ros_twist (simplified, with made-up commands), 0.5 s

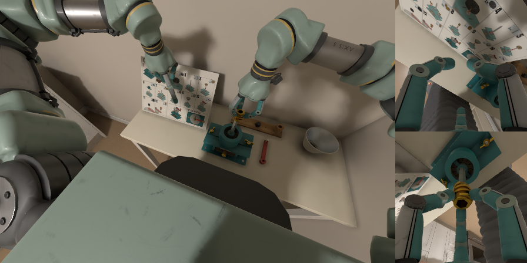R 440 -1 269, -6 8 -100, -96 -28 4, 27, tips 0 -20 146, 19 11 146, -19 11 146. L 471 304 300, 31 6 -95, 90 -35 28, 78, tips 0 19 146, 17 -10 147, -90 -52 134. Base. Camera 91 28 638, 49 20 -85, 37 -93 0

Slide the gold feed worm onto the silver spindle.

right_twist: {linear: {x: -0.001, y: 0.000, z: -0.003}, angular: {x: 0.00, y: 0.00, z: 0.00}}
right_gripper: {position: 0.012}
right_thumb: {thumb_x: 0.000, thumb_y: 0.000, thumb_z: 0.000}
right_index: {index_x: 0.000, index_y: 0.000, index_z: 0.000}
right_middle: {middle_x: 0.000, middle_y: 0.000, middle_z: 0.000}
left_twist: {linear: {x: -0.001, y: 0.000, z: 0.000}, angular: {x: 0.00, y: 0.00, z: 0.00}}
left_gripper: {position: 0.079}
left_thumb: {thumb_x: 0.000, thumb_y: 0.000, thumb_z: 0.000}
left_index: {index_x: 0.000, index_y: 0.000, index_z: 0.000}
left_middle: {middle_x: 0.000, middle_y: 0.000, middle_z: 0.000}
cmd_vel: {linear: {x: 0.000, y: 0.000}, angular: {z: 0.000}}
